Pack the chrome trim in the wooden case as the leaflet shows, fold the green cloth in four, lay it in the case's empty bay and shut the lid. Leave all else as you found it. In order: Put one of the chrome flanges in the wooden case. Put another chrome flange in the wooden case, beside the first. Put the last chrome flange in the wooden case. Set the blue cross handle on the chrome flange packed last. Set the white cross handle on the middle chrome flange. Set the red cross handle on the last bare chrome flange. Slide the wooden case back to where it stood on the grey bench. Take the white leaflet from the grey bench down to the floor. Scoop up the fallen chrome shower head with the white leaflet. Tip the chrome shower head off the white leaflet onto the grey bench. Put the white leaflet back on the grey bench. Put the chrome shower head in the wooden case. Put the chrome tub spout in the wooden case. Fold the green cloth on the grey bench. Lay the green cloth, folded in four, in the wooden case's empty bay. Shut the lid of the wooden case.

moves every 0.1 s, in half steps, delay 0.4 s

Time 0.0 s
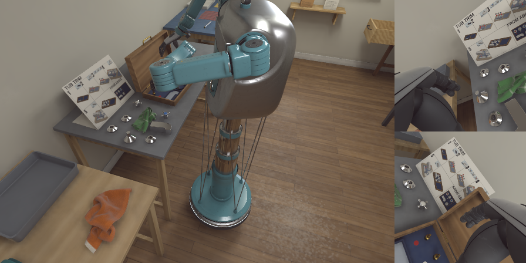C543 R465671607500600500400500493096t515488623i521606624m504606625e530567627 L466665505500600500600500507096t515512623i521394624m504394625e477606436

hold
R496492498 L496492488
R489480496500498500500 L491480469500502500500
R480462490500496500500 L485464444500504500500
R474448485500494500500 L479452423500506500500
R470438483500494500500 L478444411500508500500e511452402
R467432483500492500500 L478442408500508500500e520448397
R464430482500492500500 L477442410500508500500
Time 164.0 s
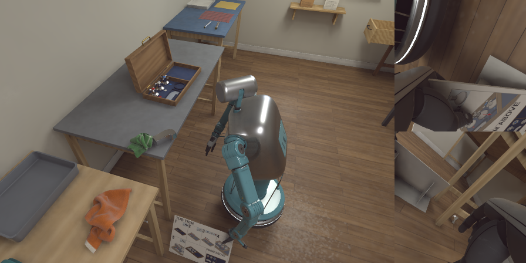C543 R532859568484597480440474424040t515509625i515584625m507544574e586768634 L552900412442577473472450418000t516460623i521449624m508448624e576778405

hold
L506498498502500506500
L515494496503500510500
L525492493505500514500
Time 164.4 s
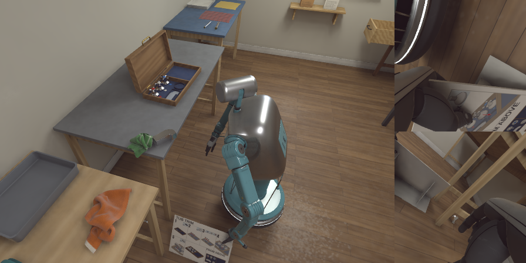C543 R532859568484597480440474424040t515509625i515584625m507544574e586768634 L552900411442577473472451418000t515460623i521449624m505448624e576778405

L530490490505502516500
L532490489504502519500
L532488489507500520500
L527490492505500516500
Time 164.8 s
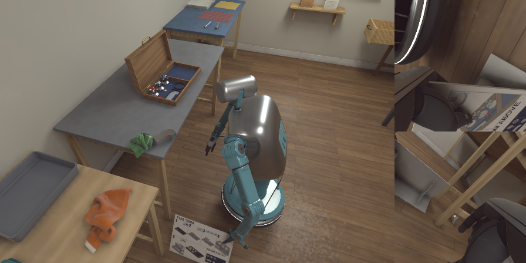C543 R532859568484597480440474424040t515509625i515584625m507544574e586768634 L554899411439575474474451417000t515460623i521449624m505447625e579778407

L518492494502500513500
L509494498502500509500
L503498500
Lt509463479i498521488m500515491
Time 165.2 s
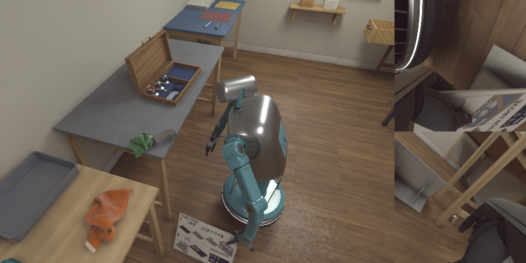C543 R532859568484597480440474424040t515509625i515584625m507544574e586768634 L560897409430568478480451415000t514460624i521450624m505447625e583780412

hold
hold
hold
hold
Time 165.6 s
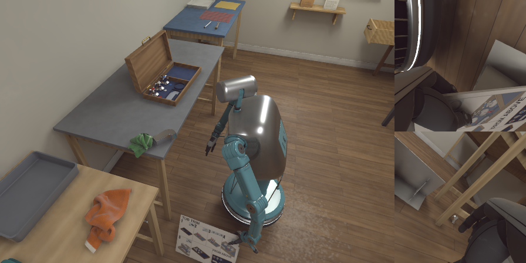C543 R532859568484597480440474424040t515509625i515584625m507544574e586768634 L562896408427565478481451415000t514460623i521450624m505447625e583781413

L503502500
L505504504500502500500
L509508506500506500500
L510512507500508500500
L512514509497508500500
L512514509497508500500
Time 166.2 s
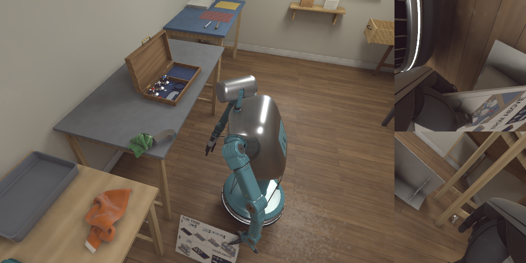C543 R532859568485597480440474424040t515509625i515584625m507544574e586768634 L562897409427565479481451415000t515460624i521450624m505447625e583782414

L512514506499508498500
L512514506499508498500
L510512507499506498500
L506508505
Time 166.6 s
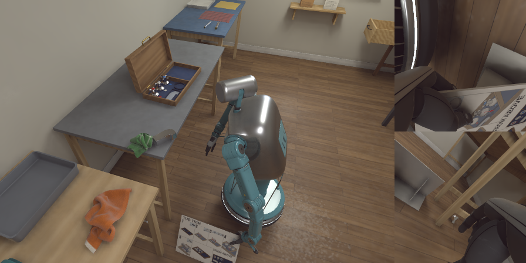C543 R532859568484597480440474424040t515509625i515584625m507544574e586768634 L564899410427566482476450417000t516460624i521450624m505448625e581786417

L504504502502504499500
hold
L500502500
Lt508462478i498520489
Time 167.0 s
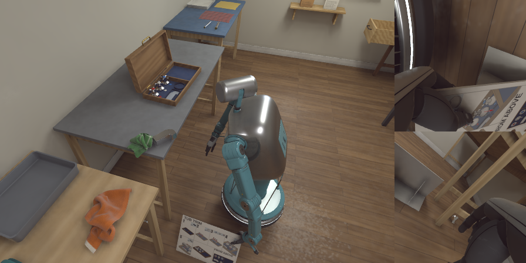C543 R532859568484597480440474424040t515509625i515584625m507544574e586768634 L566902412426566484473450418000t516461624i521450624m505448625e578790422

hold
hold
L499502498500500497500t506471486i499516492m500510494
Lt502489496i500506498m500504498
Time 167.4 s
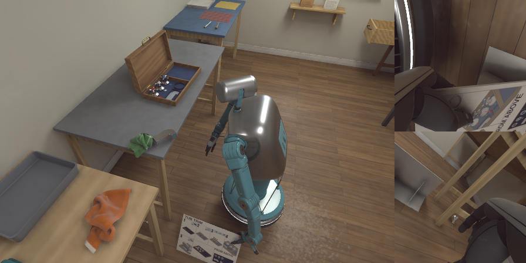C543 R532859568484597480440474424040t515509625i515584625m507544574e586768634 L567902412426566485472450418000t516461624i521450624m505448625e577791423

Lt500501500i501500500m500499500
Li500499500m500499500
Lt501501500i500498500m500498500
Lt501501500i500497500m500498500
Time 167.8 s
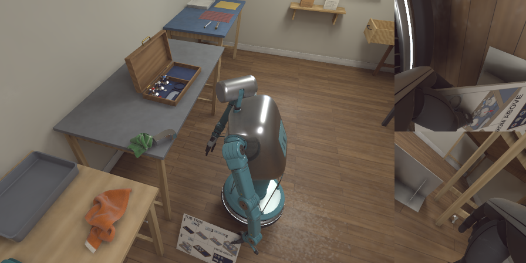C543 R532859568484597480440474424040t515509625i515584625m507544574e586768634 L566902412426566485472450418000t515461624i520449624m505448625e577791423

Lt501505500i500494500m500494500
Lt500510499i500488500m500489500
Lt500508500i500489501m499490500
hold
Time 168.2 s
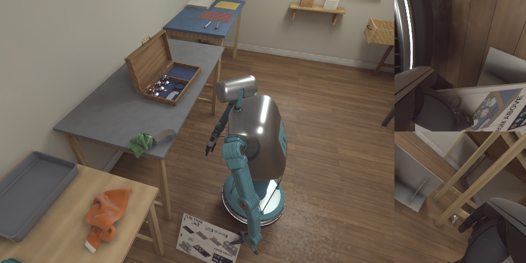C543 R532859568484597480440474424040t515509625i515584625m507544574e586768634 L566902412426566486471450418003t515464624i521447624m505446625e577791423

hold
Lm500499500
hold
L502494503
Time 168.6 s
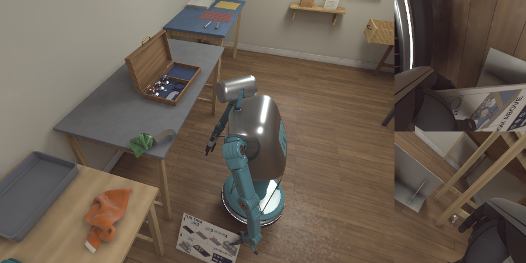C543 R532859568484597480440474424040t515509625i515584625m507544574e586768634 L566902412427566486471450418022t516472624i521435625m504435625e577791423

L505486506
L507476512499500498500
L505470516
L499468518
L489472518
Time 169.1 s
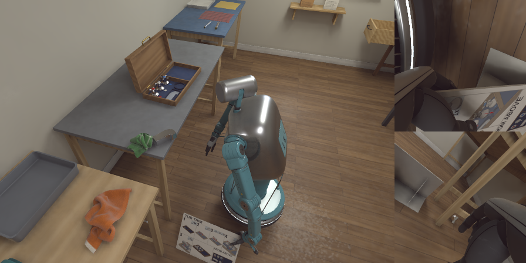C543 R532859568484597480440474424040t515509625i515584625m507544574e586768634 L567901412427567485471450418024t516473624i521434625m504434625e580787419

L479482518
L469492516
L464498515
L465498514
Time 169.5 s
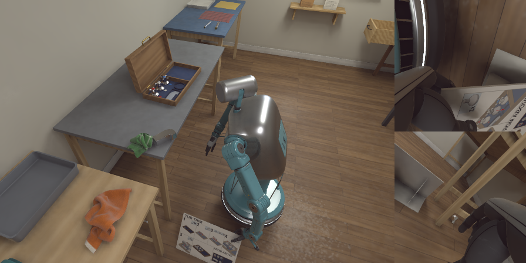C543 R532859568484597480440474424040t515509625i515584625m507544574e587768634 L566895416427567485471450419024t516473624i521434625m504434625e587778412

L469502509
L475508504
L484510499
L495508496
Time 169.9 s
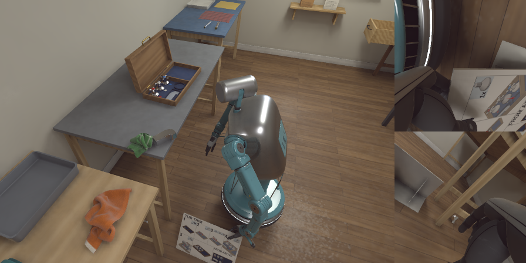C543 R532859568485597480440474424040t515509625i515584625m507544574e586768634 L560894419427567485471450418024t516473624i521434625m504434625e587776410

hold
L500502500
hold
hold
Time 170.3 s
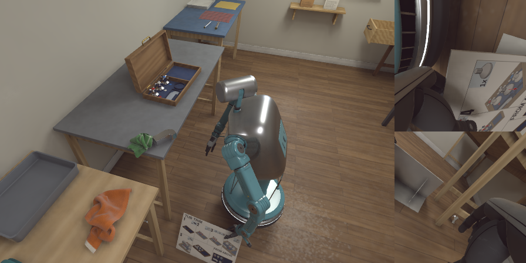C543 R532859568484597480440474424040t515509625i515584625m507544574e586768634 L556895419427567485471450418024t516473624i521434625m504434625e585778410

hold
hold
hold
L503500500
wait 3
L499502498
L499504498
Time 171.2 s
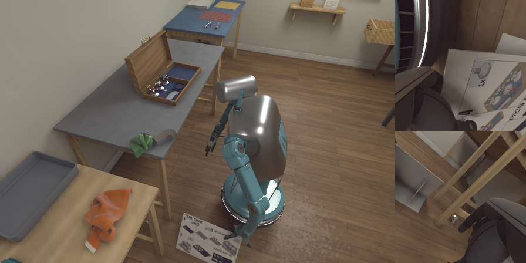C543 R532859568484597480440474424040t515509625i515584625m507544574e586768634 L556896419427567485471450418024t516473624i521434625m504434625e585778410

L499506498
L500506497
L500504497
L499504498
L498506497
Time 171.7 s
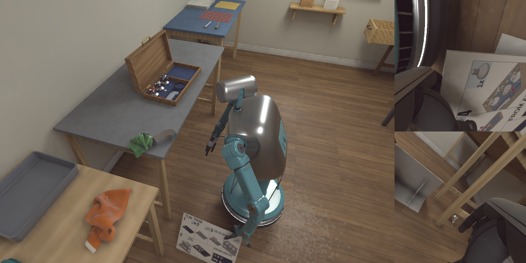C543 R532859568484597480440474424040t515509625i515584625m507544574e586768634 L556896419427567485471450418024t516473624i521434625m504434625e584779411

L498506497
L499506498
L499504498
L499504496
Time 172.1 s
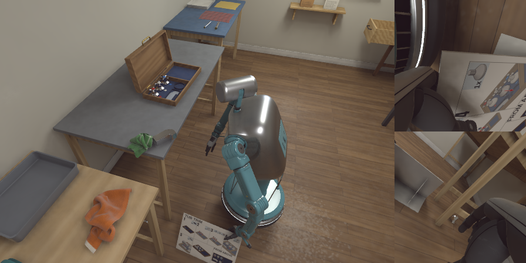C543 R532859568484597480440474424040t515509625i515584625m507544574e586768634 L556897418427567485471450418024t516473624i521434625m504434625e583780411

L498506497
L499506498
L500506497
L500504497
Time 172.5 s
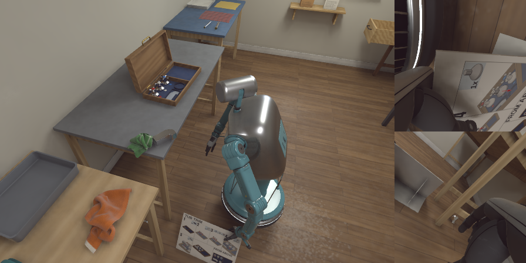C543 R532859568484597480440474424040t515509625i515584625m507544574e586768634 L556898418427567485471450418024t516473624i521434625m504434625e582781412

L499506498
L499506498
L498506497
L499506496
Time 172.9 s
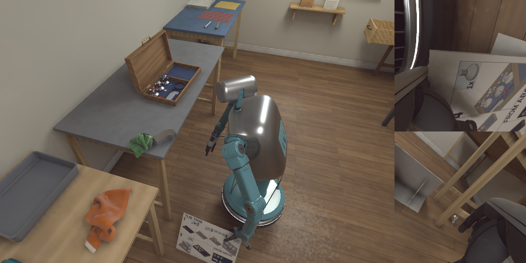C543 R532859568484597480440474424040t515509625i515584625m507544574e586768634 L556900417427567485471450418024t516473624i521434625m504434625e581782413

L500500500500500500500
hold
hold
hold
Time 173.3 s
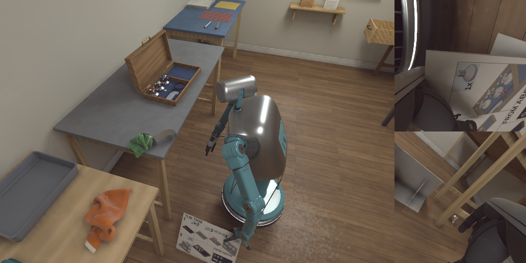C543 R532859568484597480440474424040t515509625i515584625m507544574e586768634 L556901417428567485471450418024t516473624i521434625m504434625e580783414

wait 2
Lt499499500i500501500
Lt499495500i500505500m500504500
L499500498
Lt500495500i500505500m500504500
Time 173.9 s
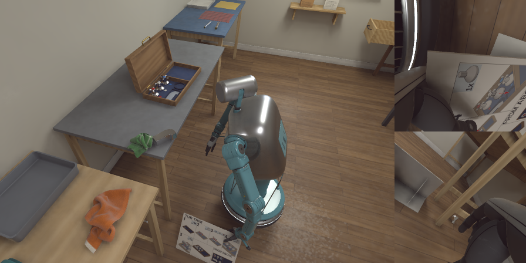C543 R532859568484597480440474424040t515509625i515584625m507544574e586768634 L556900417427567485471450418023t515473624i521434625m504434625e580783413

Lt500496500i500505500m500504500
Lt500496500i500505500m500504500
Lt500496500i500506500m500504500
Lt500496500i500506500m500504500
Lt500496500i500506500m500504500
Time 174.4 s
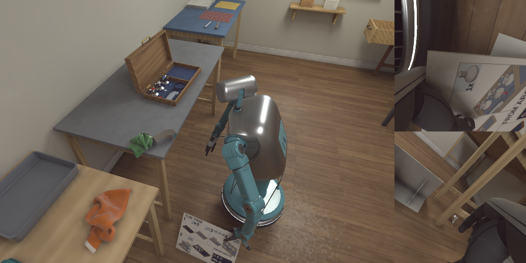C543 R532859568484597480440474424040t515509625i515584625m507544574e586768634 L556900417427567485471450418012t515467624i521441626m504439625e580783413

Lt500495500m500504500
Lt500501500m500505500
L502496499501500504500t500497499i500504499m500503500
L506492495503500508500t502481492i499515494m500504497
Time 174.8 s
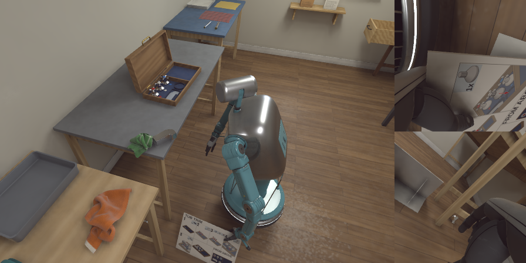C543 R532859568484597480440474424040t515509625i515584625m507544574e586768634 L556900417427567485471450418003t515463625i521447626m504444625e580783413

L511486492505500514500t504466483i497523488m500508494
L513482488506500518500t506459477i496528484m500512493
L513480488507500522500
L513478488507500522500
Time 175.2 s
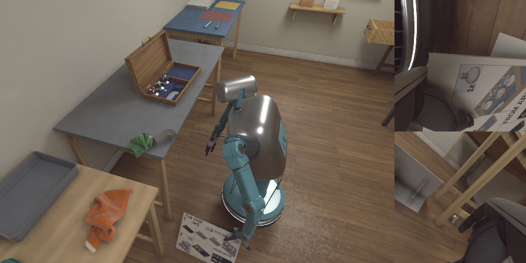C543 R532859568484597480440474424040t515509625i515584625m507544574e586768634 L556900416426565486472450418000t515462624i522449626m504447625e581783414

L511480492506500521500m504512493
L508484494504500515500
L504490499503500510500
L502494499
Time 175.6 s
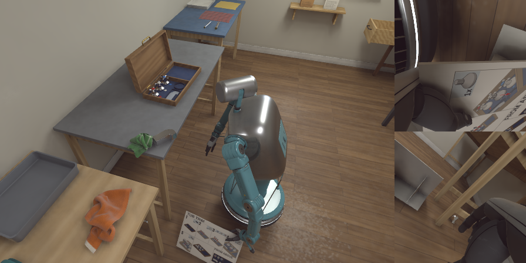C543 R532859568485597480440474424040t515509625i515584625m507544574e586768634 L558895414417555489479451415000t514461624i521450625m501447625e580787418

hold
hold
hold
L498498501500500503500
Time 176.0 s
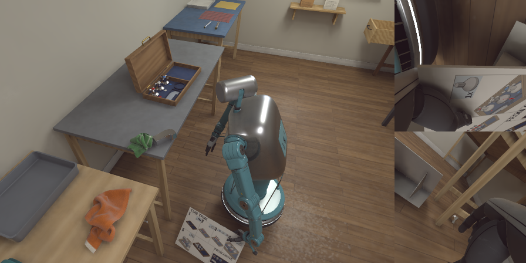C543 R532859568485597480440474424040t515509625i515584625m507544574e586768634 L560893413414550490482452414000t514460624i521450625m507446625e576792424

hold
hold
L500496500t508462478m498514492
hold
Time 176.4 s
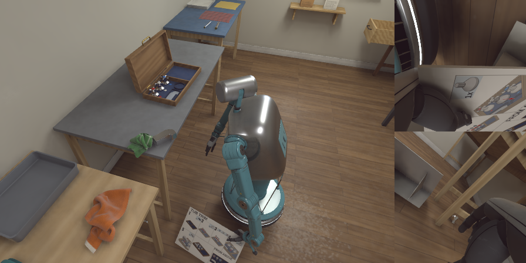C543 R532859568484597480440474424040t515509625i515584625m507544574e586768634 L560893413414550490482451414000t514460624i521450625m507446625e576792425

hold
hold
L491500504
L479502508500498500500
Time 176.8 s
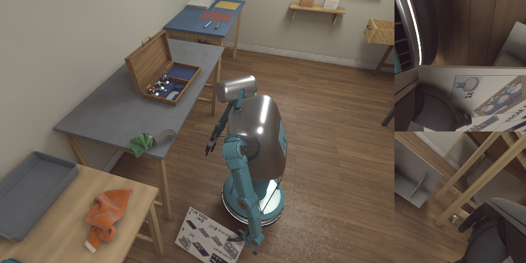C543 R532859568484597480440474424040t515509625i515584625m507544574e586768634 L560893413414550490482451415000t513460624i521450625m501446625e575792425

L467504513499496496500
L462504516500494493500
L454506519500494493500
L453506518498494494500
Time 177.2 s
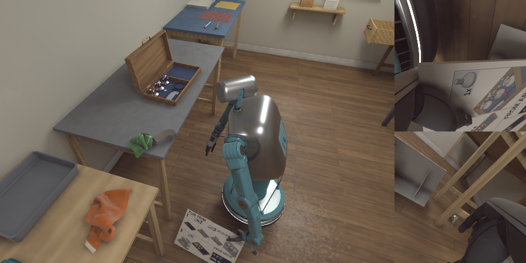C543 R532859568485597480440474424040t515509625i515584625m507544574e586768634 L557894414414550489482451414000t514461624i521450625m501447624e577790423

L453506518498494494500
L455508517500494493500
L464510515500496493500
L474510512498498491500
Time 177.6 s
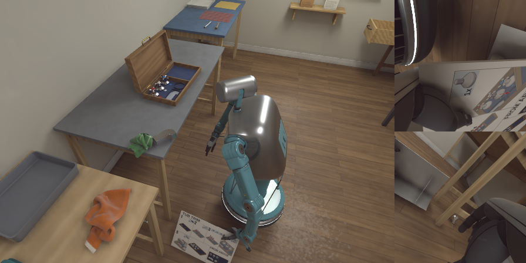C543 R532859568484597480440474424040t515509625i515584625m507544574e586768634 L549896417418556485483451414000t514461624i521450625m501447624e581785416

L482510506496500491500
L488508504496500491500
L492508503497500492500
L494506502498500494500
